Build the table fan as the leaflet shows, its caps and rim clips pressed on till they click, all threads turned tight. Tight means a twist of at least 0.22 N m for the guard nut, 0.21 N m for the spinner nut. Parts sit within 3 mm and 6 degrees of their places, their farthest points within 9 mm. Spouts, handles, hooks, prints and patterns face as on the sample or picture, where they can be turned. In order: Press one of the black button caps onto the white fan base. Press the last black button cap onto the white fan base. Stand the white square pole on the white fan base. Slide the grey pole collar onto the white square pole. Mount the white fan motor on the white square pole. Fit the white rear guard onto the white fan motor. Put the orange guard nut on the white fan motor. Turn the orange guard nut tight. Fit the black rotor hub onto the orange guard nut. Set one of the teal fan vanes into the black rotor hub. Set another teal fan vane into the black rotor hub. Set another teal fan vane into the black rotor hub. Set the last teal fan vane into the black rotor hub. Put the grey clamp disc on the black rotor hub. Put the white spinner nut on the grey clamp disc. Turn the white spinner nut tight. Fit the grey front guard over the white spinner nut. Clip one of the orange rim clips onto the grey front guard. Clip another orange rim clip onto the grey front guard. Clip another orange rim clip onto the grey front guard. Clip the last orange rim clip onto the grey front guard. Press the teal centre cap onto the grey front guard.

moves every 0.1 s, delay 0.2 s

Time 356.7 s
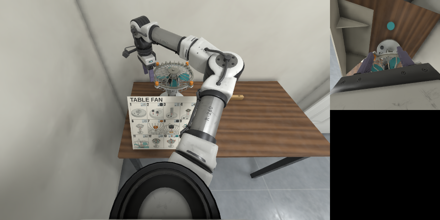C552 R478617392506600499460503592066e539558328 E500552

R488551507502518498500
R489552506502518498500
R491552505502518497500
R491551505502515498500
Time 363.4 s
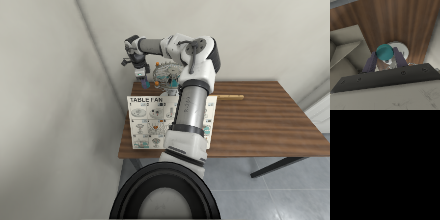C552 R475623397511599501496500600046e526547330 E500552

R517457504500498500500e510499497
R526471507
R539482511500499500500
R549487513500498500500
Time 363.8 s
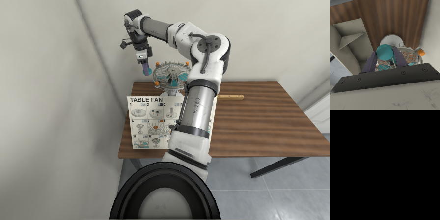C552 R481604399511599501494500600046e531546328 E500552

R556490514500498500500
R556492515
R548495513500499500500
R536500510
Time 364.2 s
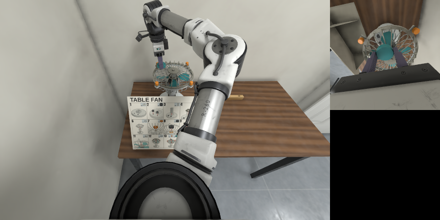C552 R503600404510599501492500600046e539545324 E500552

R520509505
R508516502500500499500
R500514501
R499506500
